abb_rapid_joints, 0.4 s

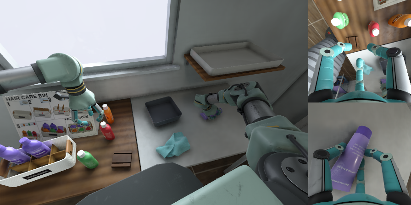R joints 69 50 -123 59 -142 73 17, 453 -645 24, -7 -66 -75, -100 2 7, 38, tips 0 -42 149, 13 13 147, -14 13 147. L joints 99 22 -101 92 130 -101 -79, 511 86 284, -4 3 -100, 100 2 -4, 42, tips 0 29 146, 25 -14 146, -25 -15 147. Torso joints 488. Base. Head -23 46. Camera 102 -34 724, 64 -27 -72, -39 -92 0
T_ROB_R: MoveAbsJ [69.3,49.9,-123.2,59.4,-142.1,72.9,17.2], vmax, fine, tool0;
T_ROB_R: g_MoveTo 37.7;
T_ROB_R: Set_thumb [0.0,-42.2,148.9];
T_ROB_R: Set_index [13.3,13.4,146.9];
T_ROB_R: Set_middle [-14.4,13.3,147.1];
T_ROB_L: MoveAbsJ [98.7,22.1,-101.4,92.5,130.1,-101.1,-78.5], vmax, fine, tool0;
T_ROB_L: g_MoveTo 42.0;
T_ROB_L: Set_thumb [0.0,28.6,146.3];
T_ROB_L: Set_index [25.3,-14.2,146.2];
T_ROB_L: Set_middle [-25.2,-15.0,146.6];
Set_torso [487.5];
Set_base [0.0,0.0,0.0];
Set_head [-22.9,45.8];

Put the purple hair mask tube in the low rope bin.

T_ROB_R: MoveAbsJ [74.0,51.4,-125.1,67.2,-144.6,78.8,18.5], vmax, fine, tool0;
T_ROB_R: g_MoveTo 23.0;
T_ROB_R: Set_thumb [0.0,-14.6,141.1];
T_ROB_R: Set_index [9.2,-3.4,141.8];
T_ROB_R: Set_middle [-7.6,-4.8,140.3];
T_ROB_L: MoveAbsJ [98.7,22.2,-101.4,92.5,130.1,-101.1,-78.5], vmax, fine, tool0;
T_ROB_L: g_MoveTo 42.4;
T_ROB_L: Set_thumb [0.0,28.9,146.3];
T_ROB_L: Set_index [25.7,-13.5,146.1];
T_ROB_L: Set_middle [-25.6,-15.1,147.1];
Set_base [0.0,0.2,0.0];
